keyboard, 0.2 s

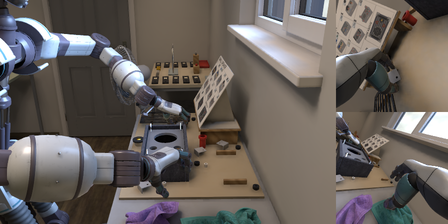R 6 551 836, 32 89 34, 60 -46 65, 81, tips 21 7 153, 34 109 155, 9 108 155. L 42 694 1600, 30 85 42, -94 21 26, 55, tips 21 -20 153, 33 -96 155, 9 -96 154. Base. Camera 1588, -1 37 93, 100 3 0

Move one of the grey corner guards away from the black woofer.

L> d2 f6 w3 x1
